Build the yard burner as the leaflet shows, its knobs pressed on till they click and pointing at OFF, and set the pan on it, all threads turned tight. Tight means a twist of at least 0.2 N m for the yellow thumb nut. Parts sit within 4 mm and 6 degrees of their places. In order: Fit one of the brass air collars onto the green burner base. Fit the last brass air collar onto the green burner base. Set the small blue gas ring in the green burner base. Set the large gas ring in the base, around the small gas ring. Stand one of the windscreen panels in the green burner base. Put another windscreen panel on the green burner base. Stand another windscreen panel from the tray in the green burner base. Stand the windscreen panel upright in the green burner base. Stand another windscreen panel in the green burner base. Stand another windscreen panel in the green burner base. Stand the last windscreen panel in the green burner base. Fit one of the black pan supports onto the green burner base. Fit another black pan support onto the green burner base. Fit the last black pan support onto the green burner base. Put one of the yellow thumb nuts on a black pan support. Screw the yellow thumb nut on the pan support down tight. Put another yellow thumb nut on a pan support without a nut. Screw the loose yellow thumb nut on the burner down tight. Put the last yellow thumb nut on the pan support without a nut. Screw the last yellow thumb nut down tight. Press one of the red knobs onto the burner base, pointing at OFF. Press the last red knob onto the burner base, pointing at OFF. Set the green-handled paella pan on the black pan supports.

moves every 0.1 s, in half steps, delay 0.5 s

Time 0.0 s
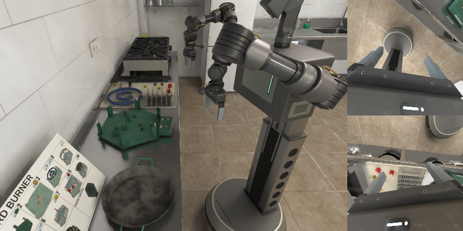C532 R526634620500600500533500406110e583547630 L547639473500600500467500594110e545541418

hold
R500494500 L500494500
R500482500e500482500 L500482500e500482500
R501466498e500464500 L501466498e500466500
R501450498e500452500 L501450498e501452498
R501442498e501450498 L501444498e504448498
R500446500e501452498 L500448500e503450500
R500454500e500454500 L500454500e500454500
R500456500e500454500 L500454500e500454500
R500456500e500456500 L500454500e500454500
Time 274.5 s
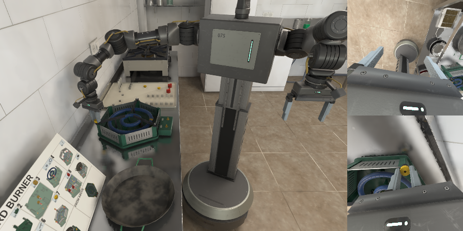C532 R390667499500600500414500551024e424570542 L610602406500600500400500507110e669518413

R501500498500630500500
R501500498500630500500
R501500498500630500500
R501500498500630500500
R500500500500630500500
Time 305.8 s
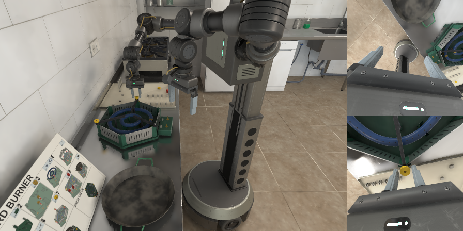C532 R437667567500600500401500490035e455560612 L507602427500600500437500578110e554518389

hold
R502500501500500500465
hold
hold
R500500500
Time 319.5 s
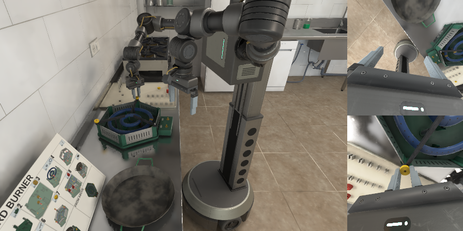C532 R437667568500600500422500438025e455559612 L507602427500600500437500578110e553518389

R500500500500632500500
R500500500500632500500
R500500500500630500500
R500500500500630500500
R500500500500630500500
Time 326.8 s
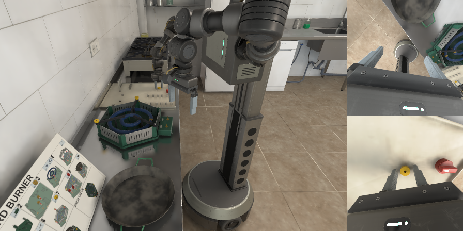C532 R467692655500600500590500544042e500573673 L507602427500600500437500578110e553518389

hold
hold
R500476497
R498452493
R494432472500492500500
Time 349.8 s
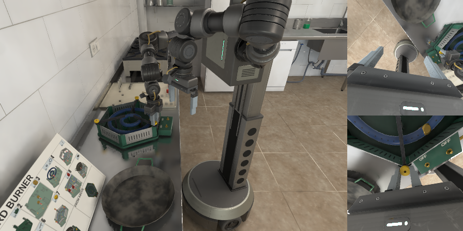C532 R472667493500600500557500582025e465574548 L507602427500600500437500578110e554519389

R502500501500556500500
hold
hold
R502500501500500500510
hold
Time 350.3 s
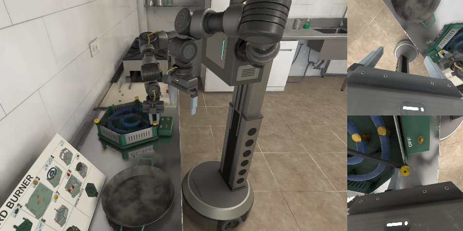C532 R472667493500600500599500485025e465574548 L507602427500600500437500578110e554519389

hold
hold
hold
R498498499500468500500
R498498499500420500500e501474488
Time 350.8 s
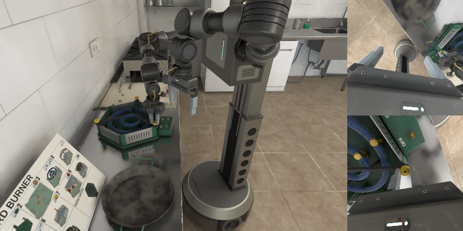C532 R472667493500600500592500461025e465575549 L507602427500600500437500578110e554519389

R500498500500382500500
R502498501500368500500
R502498501500366500500e505460484
R500500500500368500500
R499500502500366500500
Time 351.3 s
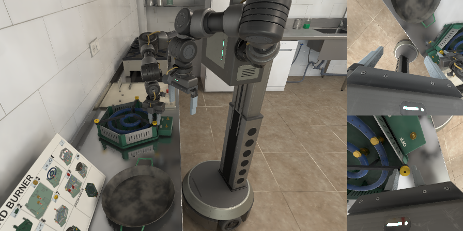C532 R473667493500600500596500473035e465574548 L507602427500600500437500578110e554519389

R500500500500368500500
R500498500500366500500e507476488
R500498500500366500500e501490496
R500498500500368500500e499502502
R500500500500366500500e498502503 Le500502500
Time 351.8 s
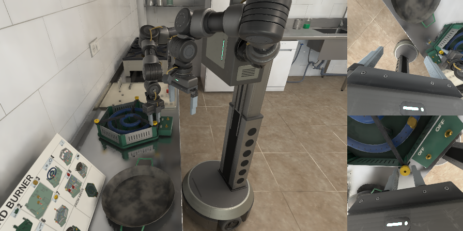C532 R472667493500600500568500573035e466565545 L507602427500600500437500578110e554519389

R500500500500368500500e499500502 Le500498500
R500500500500368500500e500500500
R500500500500366500500e500500500
R500500500500366500500e499498502 Le500496500
R500500500500366500500e500500500
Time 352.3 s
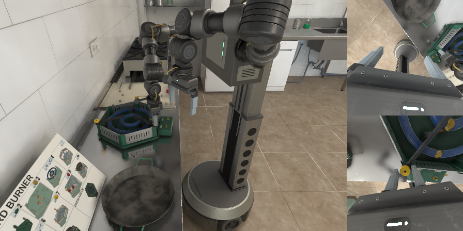C532 R473667493500600500463500593035e467561543 L507602427500600500437500578110e554519389

R502502501500366500500e500500500
R500498500500366500500e499498502 Le502500501
R499500502500366500500e499498502
R500498500501368498500e499502502 Le500498500
R502500501501366498500
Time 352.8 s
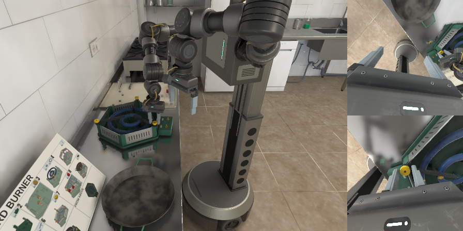C532 R472667493500600500400500508035e467561543 L507602427500600500437500578110e554519389

R502500501500398500500e502494497
R500500500500444500500
R500500500
hold
hold
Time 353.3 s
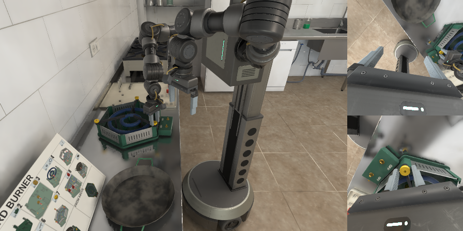C532 R473667493500600500449500414035e467561543 L507602427500600500437500578110e554519390

R500500500500500500465
hold
hold
hold
hold
hold
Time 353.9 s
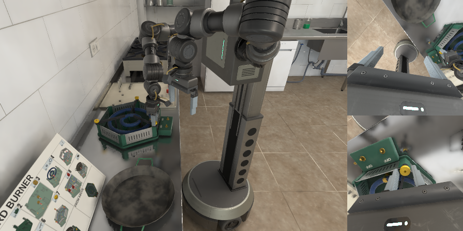C532 R472667493500600500483500402035e467560542 L507602427500600500437500578110e554518389

R500500500500512500500
R500500500499556502500
R500500500499600502500
R500500500499626502500
R500500500497632500500
R500500500497636500500
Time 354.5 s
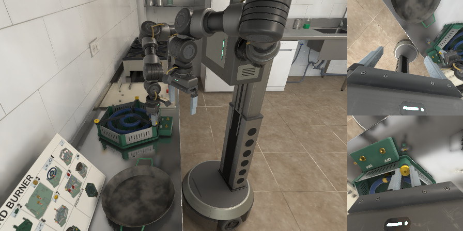C532 R472667493500600500482500402024e467560542 L507602427500600500437500578110e554518389

R500500500500634500500
R500500500500634500500
R500500500500632500500e498528509
R500500500500634500500e499510504
R500500500500634500500e500502497
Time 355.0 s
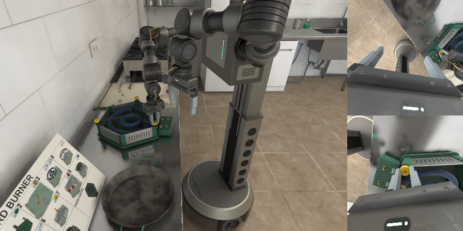C532 R472667493500600500413500451023e466566545 L507602427500600500437500578110e554518389

R500500500500632500500e500500497
R500500500500634500500e500500497
R500500500500634500500e500500500
R500500500502634501500e502498497
R500500500502634501500e502498501
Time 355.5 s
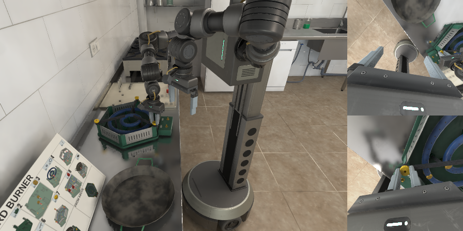C532 R472667493500600500418500557023e465574548 L507602427500600500437500578110e554519389

R500500500500634500500e500502500
R500500500500634500500e500500500
R500500500500634500500e500502500
R500500500500634500500e501500496
R500500500500634500500e500502500
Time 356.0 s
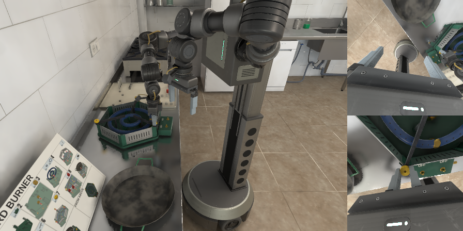C532 R472667493500600500516500599023e465574548 L507602427500600500437500578110e554519390

R500500500500634500500e500500500
R500500500500634500500e500498500
R500500500500634500500
R500500500500622500500e500516503
R500500500500580500500
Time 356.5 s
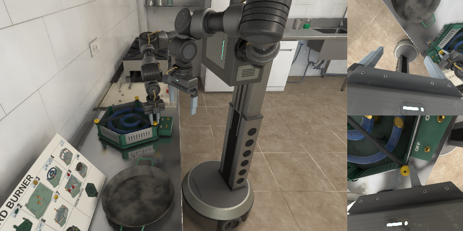C532 R472667493500600500596500529023e465574548 L507602427500600500437500578110e554519390

hold
hold
hold
R500500500500500500512
hold
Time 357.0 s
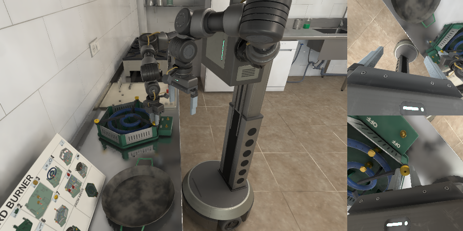C532 R472667493500600500571500430023e465575549 L507602427500600500437500578110e554519390

hold
hold
R502500501500488500500
R502498501500444500500
R502498501500400500500
R500498500500372500500e502464484
